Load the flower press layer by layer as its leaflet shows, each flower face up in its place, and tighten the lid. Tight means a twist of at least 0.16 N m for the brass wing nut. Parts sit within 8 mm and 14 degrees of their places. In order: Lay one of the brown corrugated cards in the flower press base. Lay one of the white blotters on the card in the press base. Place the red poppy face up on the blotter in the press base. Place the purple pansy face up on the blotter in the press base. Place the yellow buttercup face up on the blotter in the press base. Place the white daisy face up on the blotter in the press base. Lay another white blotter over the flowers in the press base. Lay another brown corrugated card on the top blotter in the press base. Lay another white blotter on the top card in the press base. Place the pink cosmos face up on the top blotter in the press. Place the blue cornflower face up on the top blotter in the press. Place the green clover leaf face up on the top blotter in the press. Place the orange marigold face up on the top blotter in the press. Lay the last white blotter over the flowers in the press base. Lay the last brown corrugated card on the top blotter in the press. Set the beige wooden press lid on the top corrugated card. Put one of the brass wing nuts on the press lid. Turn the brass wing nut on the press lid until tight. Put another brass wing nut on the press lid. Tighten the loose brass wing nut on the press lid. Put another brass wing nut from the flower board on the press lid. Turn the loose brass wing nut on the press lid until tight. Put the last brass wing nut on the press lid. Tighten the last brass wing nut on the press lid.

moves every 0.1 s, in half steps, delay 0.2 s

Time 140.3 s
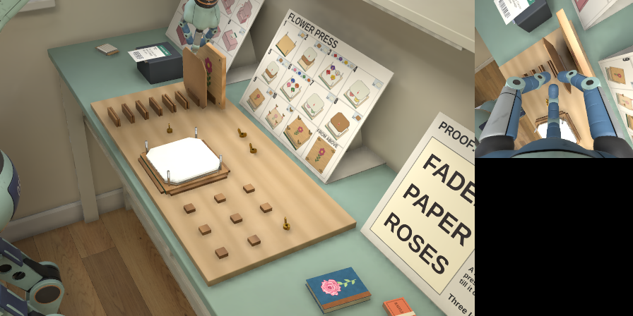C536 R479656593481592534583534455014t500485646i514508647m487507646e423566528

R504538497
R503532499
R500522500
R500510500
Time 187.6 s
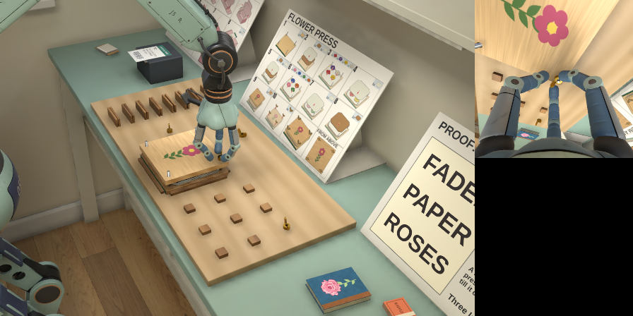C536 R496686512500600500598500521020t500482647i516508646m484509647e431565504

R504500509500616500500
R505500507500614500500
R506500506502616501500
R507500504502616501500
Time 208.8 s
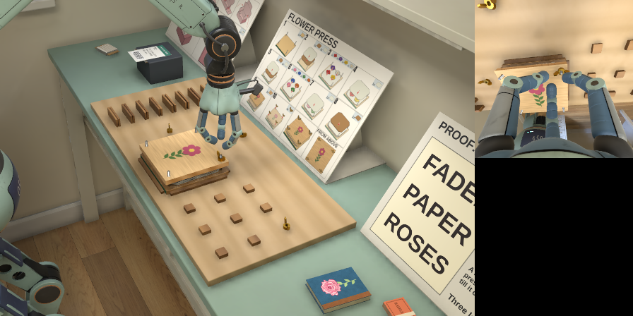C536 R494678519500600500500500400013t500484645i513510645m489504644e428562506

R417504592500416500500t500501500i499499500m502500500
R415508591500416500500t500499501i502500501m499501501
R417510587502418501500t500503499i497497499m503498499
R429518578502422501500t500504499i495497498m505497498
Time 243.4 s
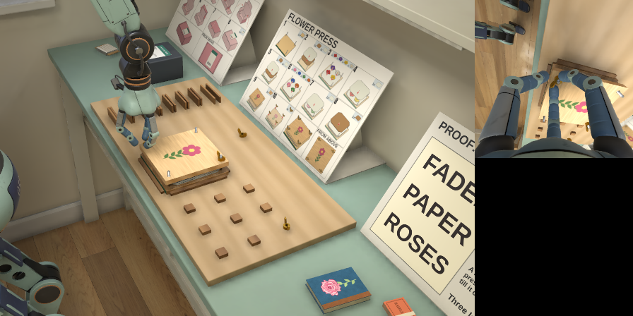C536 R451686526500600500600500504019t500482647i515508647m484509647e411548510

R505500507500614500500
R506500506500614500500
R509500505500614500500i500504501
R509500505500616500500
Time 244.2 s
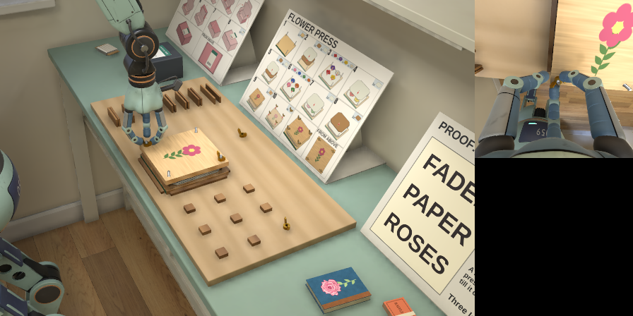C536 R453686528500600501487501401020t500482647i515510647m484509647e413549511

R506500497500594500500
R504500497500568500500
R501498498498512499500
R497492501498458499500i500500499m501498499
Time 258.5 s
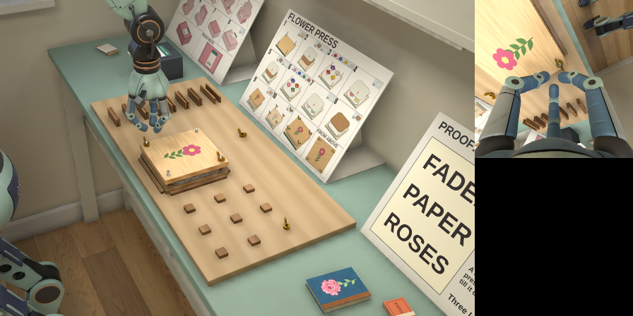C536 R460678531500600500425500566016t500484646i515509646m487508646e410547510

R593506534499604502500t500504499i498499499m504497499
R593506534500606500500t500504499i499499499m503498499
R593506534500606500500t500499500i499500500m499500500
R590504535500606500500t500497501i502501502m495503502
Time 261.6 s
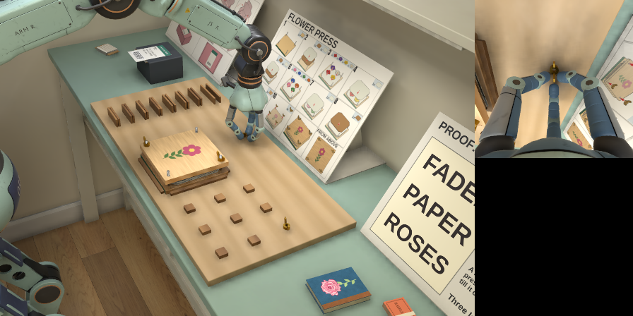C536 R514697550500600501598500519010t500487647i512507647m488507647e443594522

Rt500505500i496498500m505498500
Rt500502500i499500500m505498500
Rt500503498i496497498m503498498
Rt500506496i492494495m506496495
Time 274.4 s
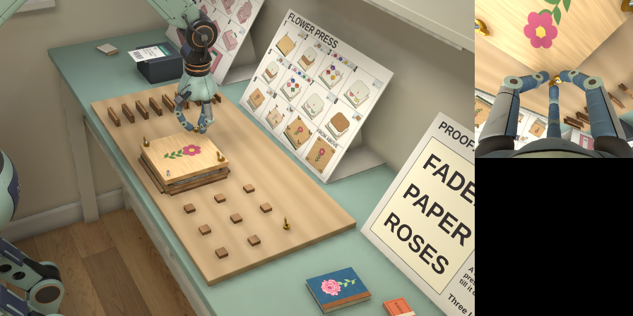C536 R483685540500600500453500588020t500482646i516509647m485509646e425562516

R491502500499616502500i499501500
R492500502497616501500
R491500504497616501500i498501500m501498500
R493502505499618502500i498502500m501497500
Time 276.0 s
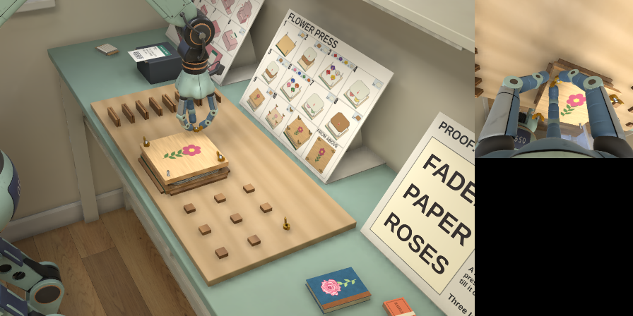C536 R482685544499600500514500401020t500482646i516509646m484509647e425563519

R507500495500614500500i498502500m501498499
R505500496499596502500
R504500497499568502500
R501496498500514500500m501499499
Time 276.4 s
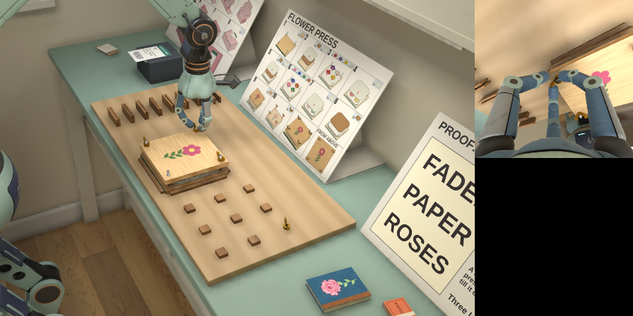C536 R483686543500600500435500424019t500482646i516509646m484508647e426564518

R497492501500458500500m501500499
R494488503500418500500
R493484505501396498500m500501500
R492484502501388498500i501499500
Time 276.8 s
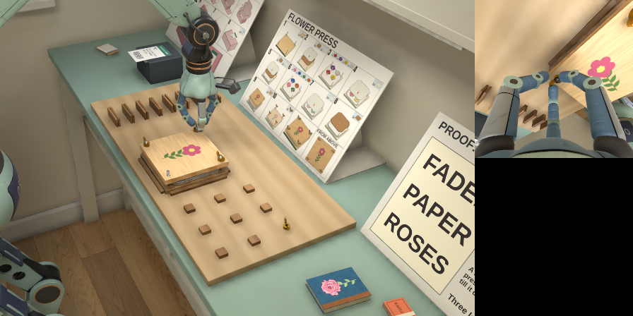C536 R483684543499600500438500422018t500482646i515510647m485507646e425563518

R494486499501384498500m499501501
R495492497500384500500m499501501
R497498496500388500500i501499500
R497500496502386501500
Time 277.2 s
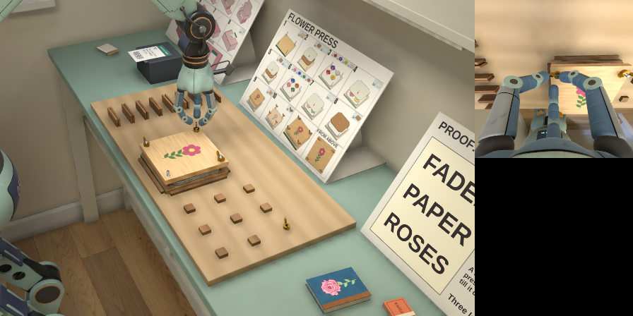C536 R482681544500600500517500402019t500482646i515510646m485508646e423560518

R497500496502386501500
R499500497501386498500
R499500497501386498500
R499500497500386500500
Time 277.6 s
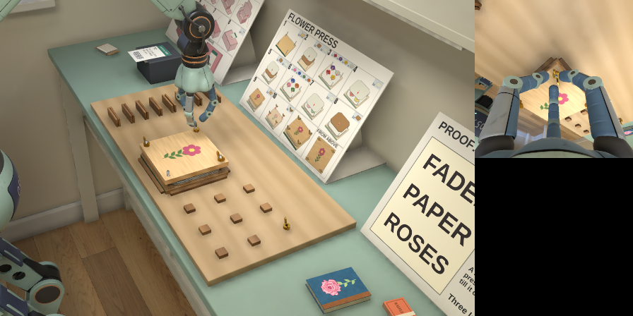C536 R481681543500600500586500449019t500482646i516509647m484509647e423560517

R501500498500384500500
R500500500502384501500
R498500499502386501500
R498500499501386498500
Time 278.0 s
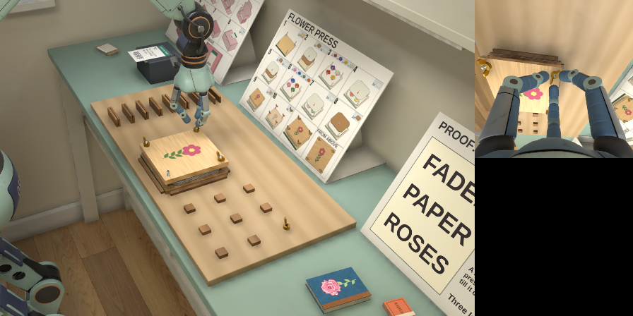C536 R481681543500600500595500532019t500482646i516509647m484509647e423560517

R498500499501386498500
R496500500500386500500
R496500498500386500500
R497500496501384498500
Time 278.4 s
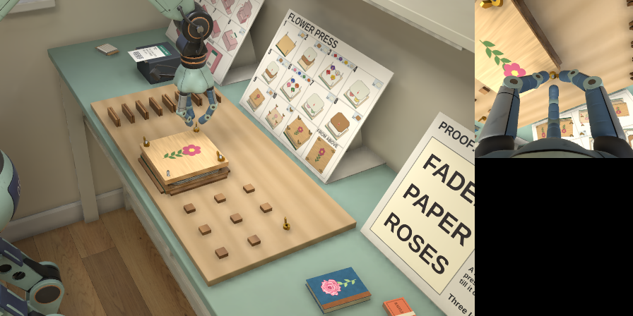C536 R481681542500600500538500593019t500482646i516509647m484509647e422560517

R497500496501384498500
R498500495500386500500
R498502495500388500500
R501506494500386500500
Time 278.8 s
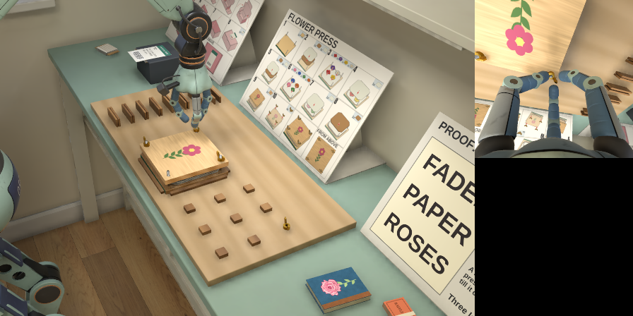C536 R480681542500600500454500589019t500482646i516509647m484509647e422559517

R502510492501390498500
R504516493503406499500
R505518496500428500500
R503510499500460500500
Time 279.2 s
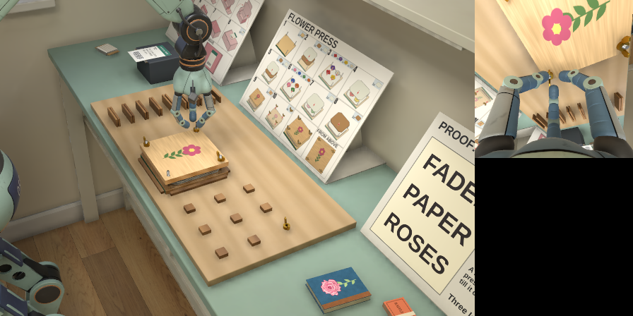C536 R480683540500600500403500526019t500482646i516509647m484509647e423560516

R500502500500486500500
R500500500
hold
R499502502500504500500
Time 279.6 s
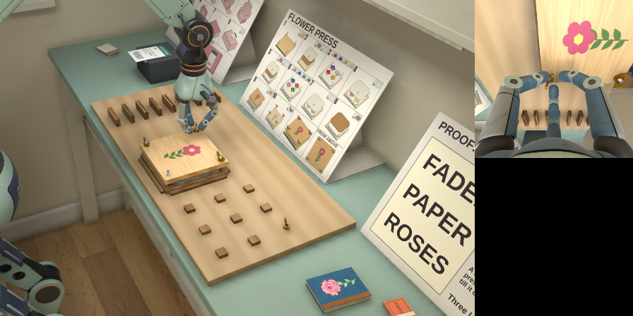C536 R481685540500600500400500501019t500482646i516509647m484509647e424561516

R497504501500528500500
R496504503500556500500
R495502504500584500500
R496502507499606502500
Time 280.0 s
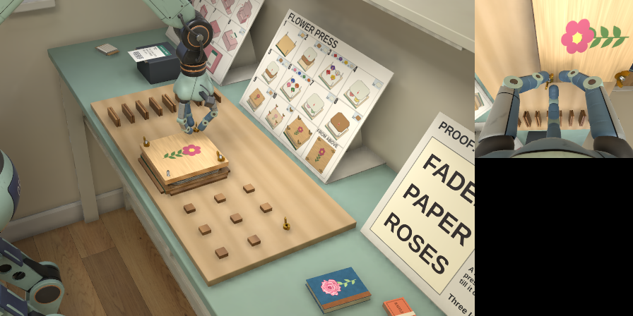C536 R480685540500600500401500515019t500482646i516509647m484509647e424561517

R495502509499614502500
R498500508497614501500t500501500
R500500509497616501500
R502502508500616500500
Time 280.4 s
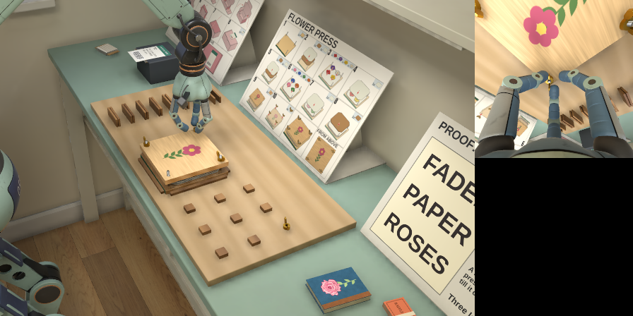C536 R480686542500600500440500580020t500481646i516509647m485509647e424561518

R503500506500614500500
R503500506499616502500
R506500506499616502500
R509500505500614500500m499498500
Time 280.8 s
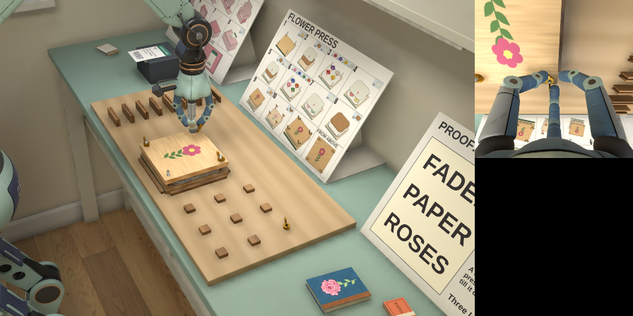C536 R480685543500600500523500597020t500481647i516509647m485510647e424562518

R508500502500616500500t500502500
R509500500500614500500m499497500
R508502498499614502500
R509500496499616502500
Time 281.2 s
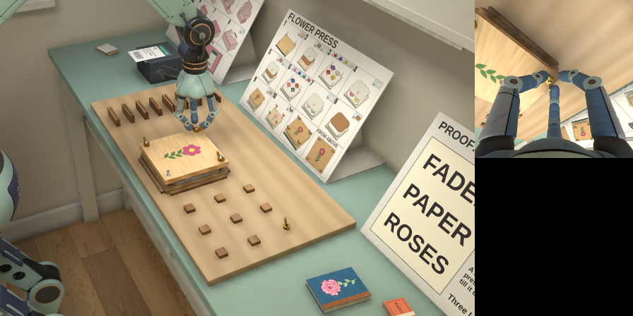C536 R482686544500600500589500546020t500482647i516509647m485510647e425563519

R507500495498616499500
R506502494498616499500t500501499
R504500493499614502500m498497499
R503500490499616502500
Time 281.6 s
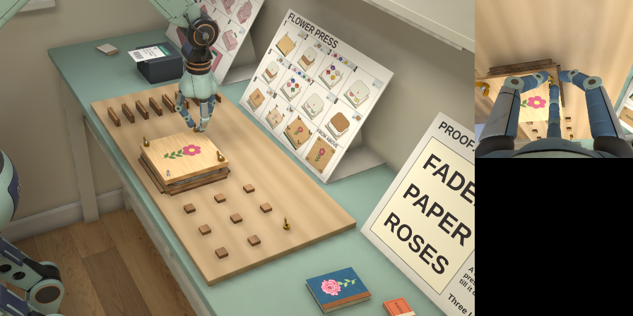C536 R484686543500600500593500462019t500482647i516509647m485509647e426564518

R500500491500614500500
R498500492498616499500m498498500
R496500491497614501500
R495500493499616502500
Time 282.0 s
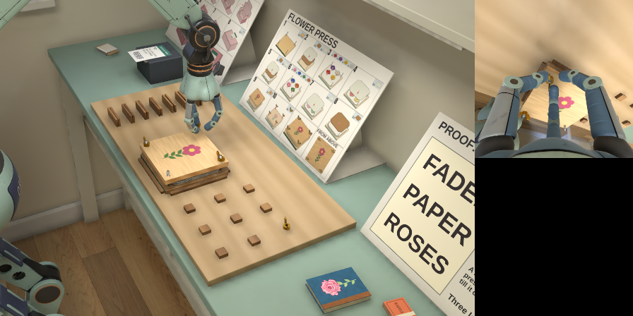C536 R484686541500600500532501405019t500482647i516509647m485509646e426564517

R494500494500616500500
R493500496498612499500m498499501
R492500498497594501500
R494498499499566502500
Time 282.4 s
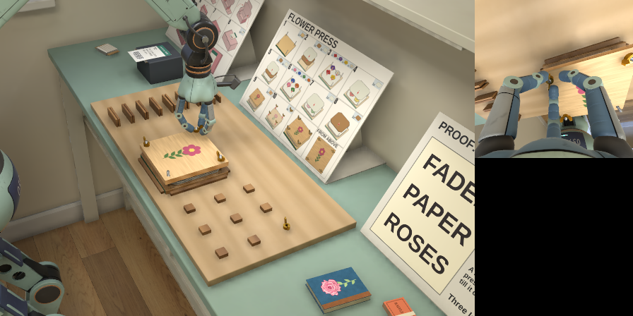C536 R483686540500600500448500415020t500482647i516509647m484508646e426563517

R498496499500514500500
R504492500501458498500
R505488503501418498500
R507486504500396500500m500501500
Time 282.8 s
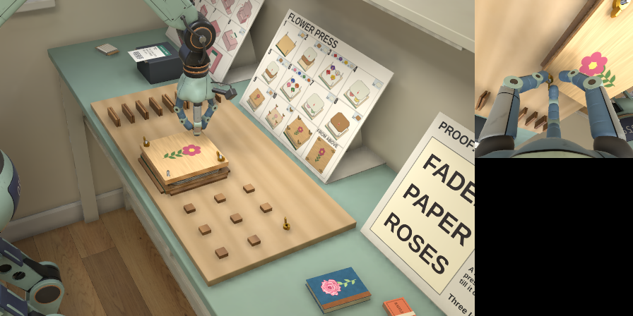C536 R482685540500600500425500433020t500482647i516509647m483508647e425562516

R506486506500386500500t500499500m501501500
R503486506502386501500
R501492507502386501500
R499498506501386498500
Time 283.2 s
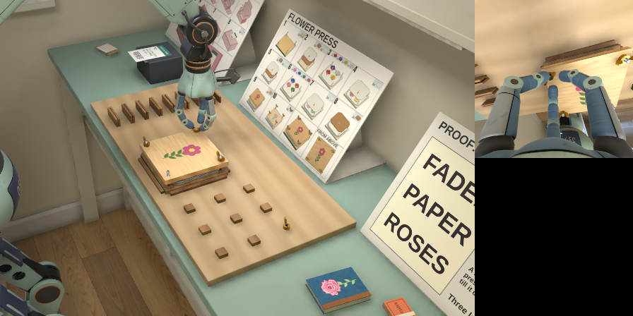C536 R484682540500600500493500400020t500483646i516509647m483508647e424561516

R498500504501386498500
R498500504502386501500
R498500504502384501500
R499500502501386498500
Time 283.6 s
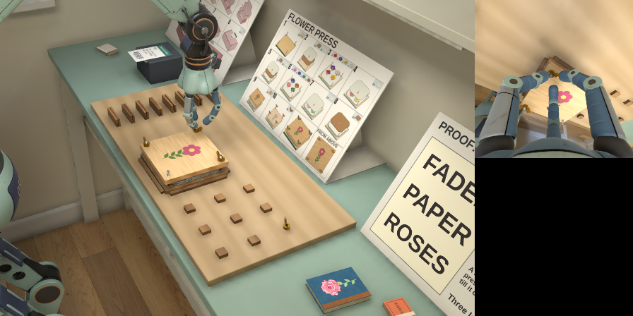C536 R483682542500600500572500430020t500482646i516509647m484509647e424561517

R499500502501384498500
R499500502500386500500
R500500500500386500500
R500500500502386501500
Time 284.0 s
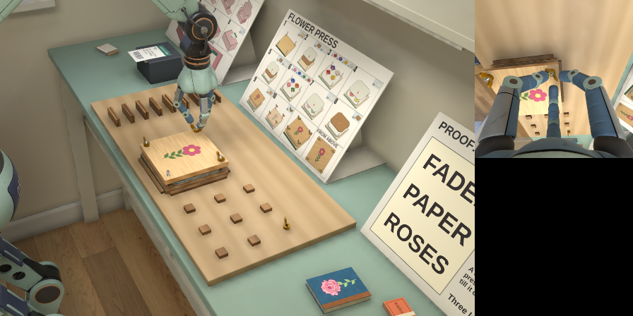C536 R483682542500600500600500509020t500482646i516509647m484509647e424561517

R501500503502384501500
R501500503501386498500
R501500503501386498500
R499500502501384498500
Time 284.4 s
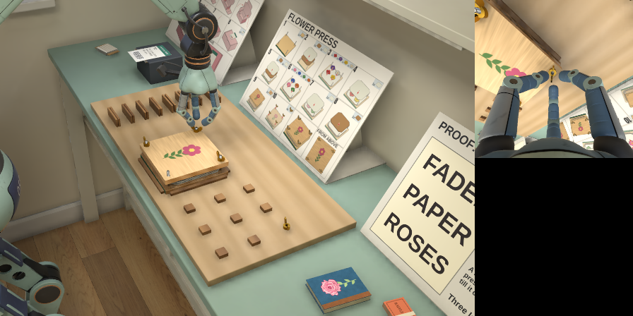C536 R483682543499600500558500581020t500482646i516509647m484509647e424561517

R498500504500386500500
R497500505500386500500
R497500505500386500500
R495502504503386499500
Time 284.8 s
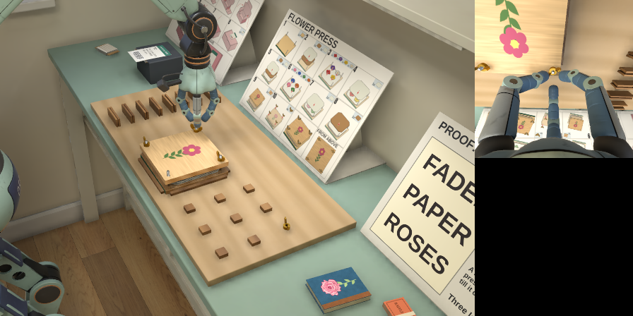C536 R483681543500600500476500597020t500482646i516509647m484509647e424561518

R494504503503386499500
R493508501501388498500
R494514499500404500500
R494518499500428500500
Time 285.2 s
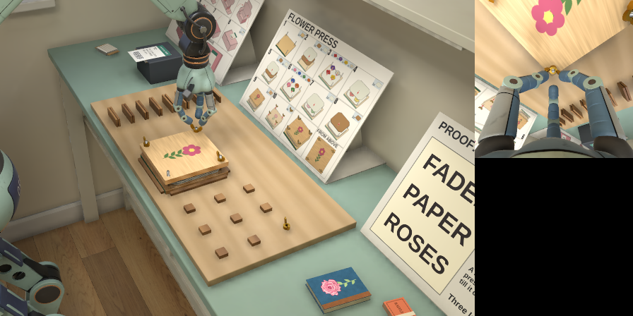C536 R482682544500600501411500546020t500482646i516509647m484509647e424561518

R496514498500460500500
hold
R500500500
hold
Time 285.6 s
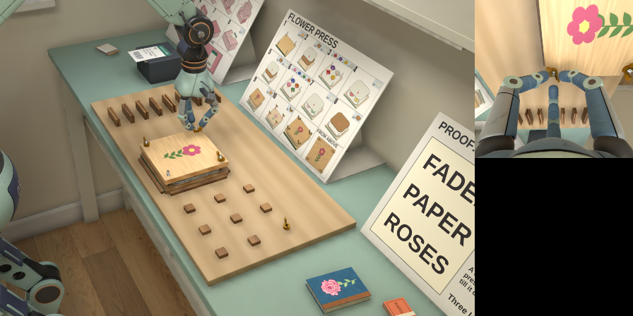C536 R481685544499600500400499503020t500482646i516509647m484509647e424562518

R500500500500504500500
R502502501500528500500
R504504502500556500500
R506504501500584500500
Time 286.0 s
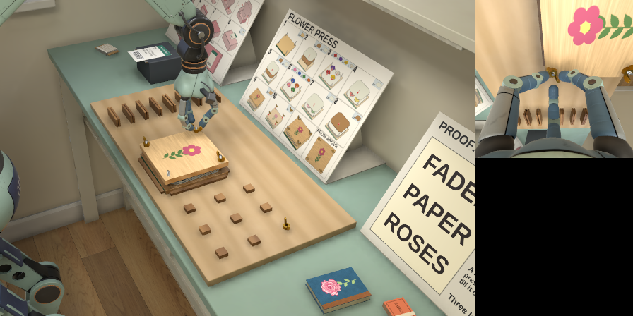C536 R481685544499600500400499506020t500482646i516509647m484509647e424562518

R509502500500604500500
R510500498497612501500
R509500496499614502500
R507502495500614500500t500500501
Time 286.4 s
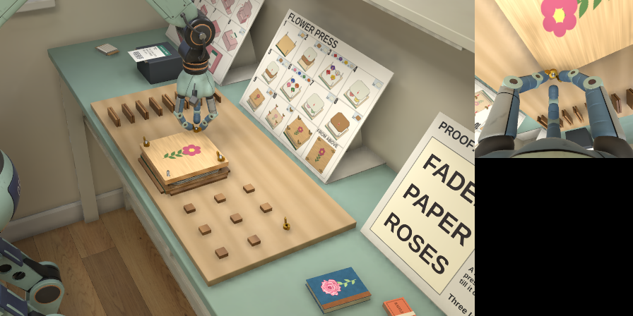C536 R482686544500600500425500566020t500482646i516509647m484509647e425563519

R504502493499614502500i499500500
R504500493499614502500
R502500492497614501500
R500500491497614501500t500499500
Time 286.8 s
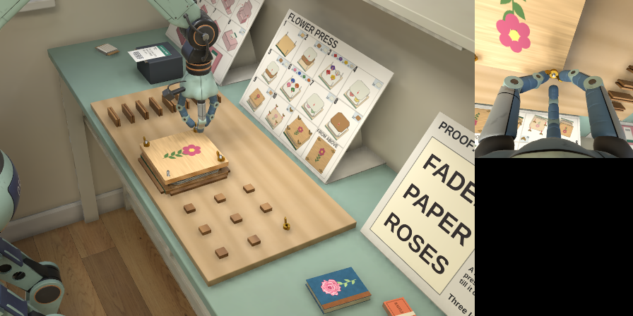C536 R484686543499600500501500600020t500483647i516509647m484509647e426564518

R498502492500616500500
R498502492500614500500t500498500
R495500493500614500500
R494500494500612500500
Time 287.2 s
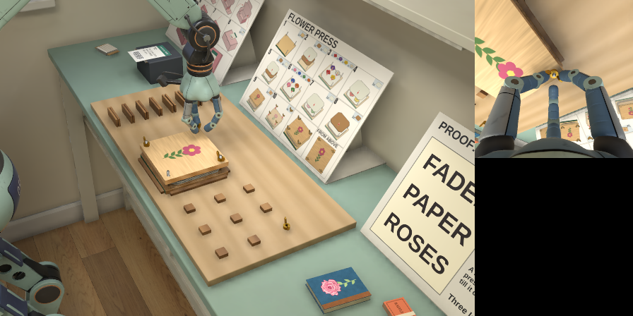C536 R484686541500600500577500564020t500483646i516509647m484509647e426564517

R493500496499614502500
R493500496499614502500
R492500498497614501500i498500499
R491500500498612499500
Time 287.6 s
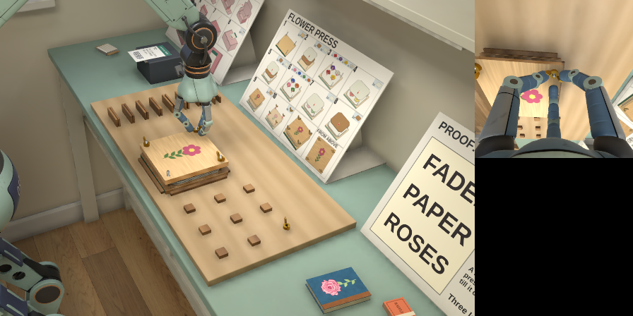C536 R483686540499600500599501484020t500482646i516509647m484509647e426563517

R492500502500614500500
R493500505500614500500
R493500505499616502500
R494500506499614502500
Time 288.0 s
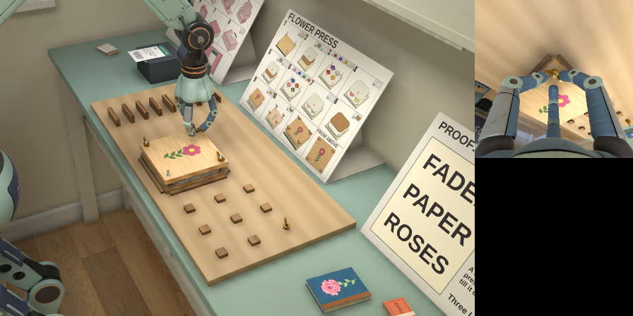C536 R481686540500600500553500415021t500482647i516509647m484509647e425562517

R496500507500614500500
R498500508498614499500i497500500
R498500508497610501500t500500501
R501500507499594502500
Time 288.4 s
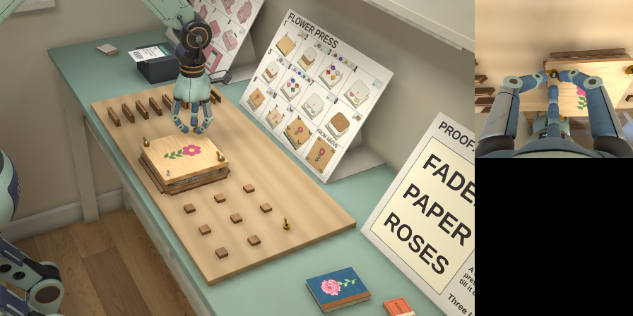C536 R480686541500600501470500405021t500481647i516509647m484509647e424562517

R502500505500568500500i497500499
R500496500500512500500
R499492497500458500500
R499488493500418500500
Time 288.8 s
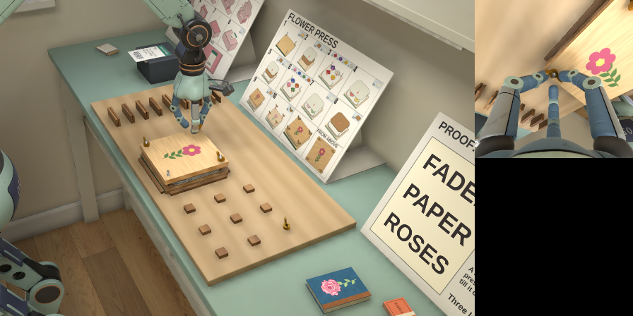C536 R480686543500600500422500437020t500482647i516509647m484509647e424562518

R500486491500396500500t500501499i500500499
R502486492503388499500i501500500
R505486496503386499500i502500500
R506492497500384500500i502500501
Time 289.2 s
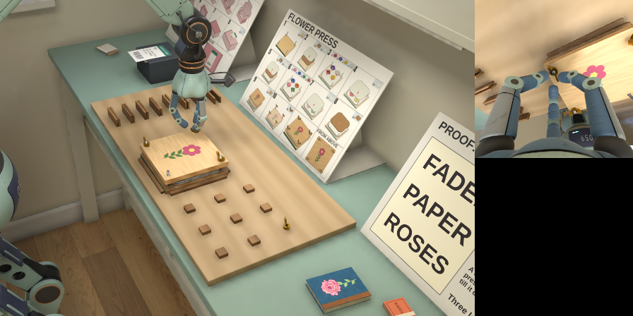C536 R480683541500600500475500403019t500482647i514509646m484509647e423560517

R505498498500386500500
R504500500500386500500
R504500500501386498500
R502500501503384499500
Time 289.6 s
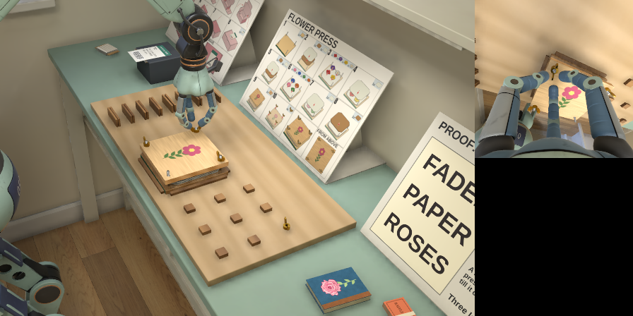C536 R481682541499600500557500418020t500482647i516509647m484509647e423560516

R502500501502386501500
R502500501500386500500
R502500501501384498500
R502500501501384498500
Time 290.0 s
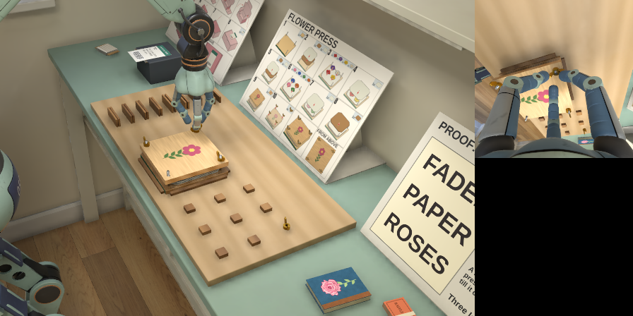C536 R482682541499600500599501490020t500482647i516509647m484509647e423560516

R501500498500384500500
R501500498500386500500
R503500499502388501500
R503500499502386501500
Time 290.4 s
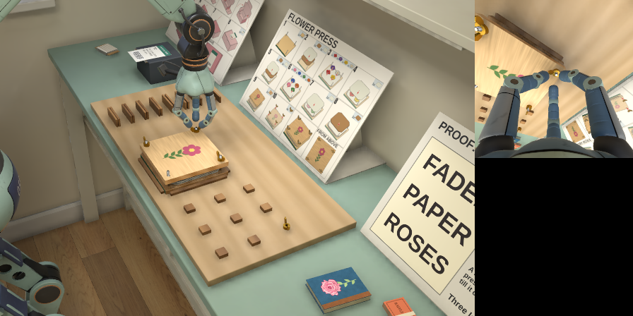C536 R482682541500600500572500569020t500482647i516509647m484509647e423560516

R504500497501386498500
R504500497501384498500
R504500500501384498500
R506500501500386500500
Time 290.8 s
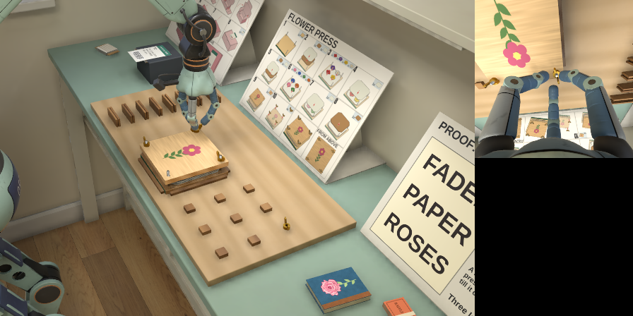C536 R483682540500600500495500600020t500482647i516509647m484509647e424561516

R506500501500384500500
R506506506501386498500
R505510507501390498500
R502516505500404500500
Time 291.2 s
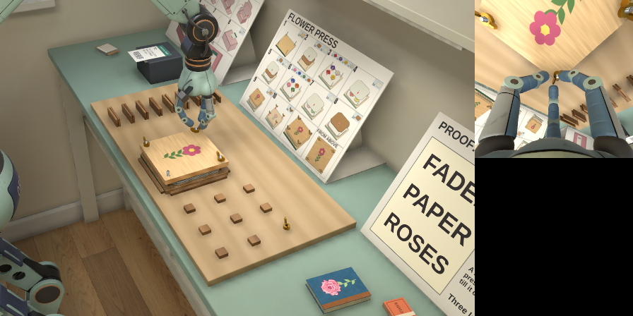C536 R484682540499600500420500560020t500482647i516509647m484509647e425562516

R500518504500428500500
R500512504503462499500
R499504502500486500500
R500500500500498500500
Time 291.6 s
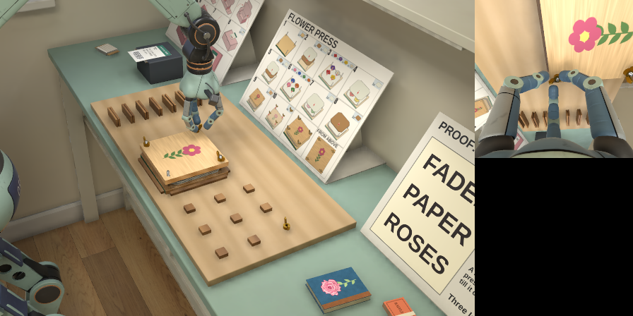C536 R484685542500600500400500502020t500482647i516509647m484509647e426564517

R500500500
hold
R500500500500506500500
R499502497500528500500
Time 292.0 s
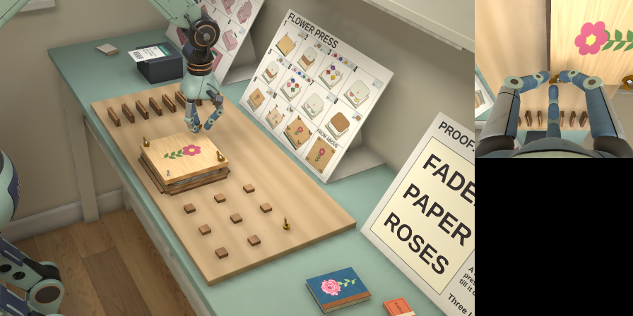C536 R484685542500600500400500499020t500482647i516509647m484509647e426564517

R500504496500556500500
R499504493499584502500
R497502494499604502500
R495502493497612501500m501500500
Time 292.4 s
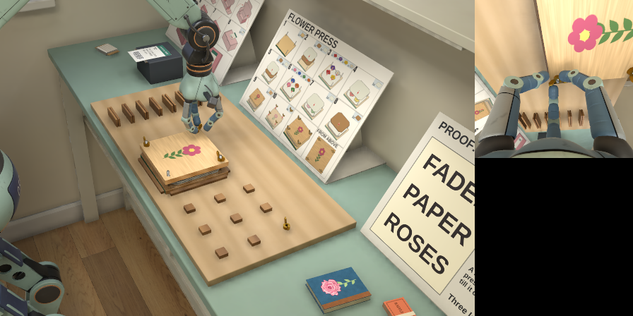C536 R484686541500600501404500529020t500482647i516509647m484509647e426564517

R494500494497614501500
R493500496500616500500i499502500
R490500497500616500500
R490500497499616502500m502498499
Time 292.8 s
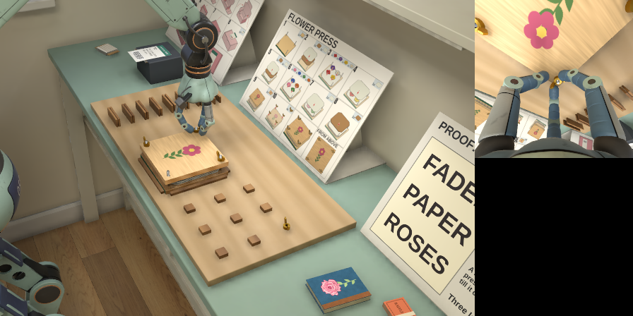C536 R483686540500600500457500590020t500482647i516508647m484510647e426563517

R493500501499614502500
R492500502497614501500
R493500505497614501500m502497498
R494502506500614500500
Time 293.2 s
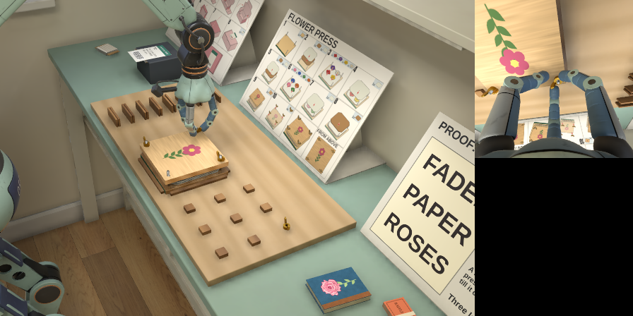C536 R481686540500600500542500591021t500482647i516508647m484511647e425562517

R494502506500616500500m502497498
R496500507499616502500i498502500m502497499
R498500508499614502500
R500500509500614500500
